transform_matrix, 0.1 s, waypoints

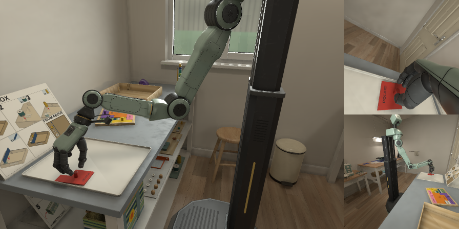R 531 410 55, 0 0 -100, 31 95 0, 28, tips 19 33 149, 31 80 150, 8 80 150, -13 48 79. Base. Camera -6 951 551, 26 -89 -38, -96 -29 2
matrix: -0.951 0.311 -0.001 0.531 0.310 0.951 0.002 0.410 0.002 0.002 -1.000 0.055; gripper: 0.028; thumb: 0.019 0.033 0.149; index: 0.031 0.080 0.150; middle: 0.008 0.080 0.150; ring: -0.013 0.048 0.079
base: 0.000 0.000 0.000

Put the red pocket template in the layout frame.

matrix: -0.950 0.311 -0.001 0.531 0.311 0.950 0.003 0.410 0.002 0.002 -1.000 0.042; gripper: 0.020; thumb: 0.019 0.038 0.149; index: 0.031 0.074 0.150; middle: 0.008 0.075 0.150; ring: -0.013 0.049 0.079
base: 0.000 0.000 0.001
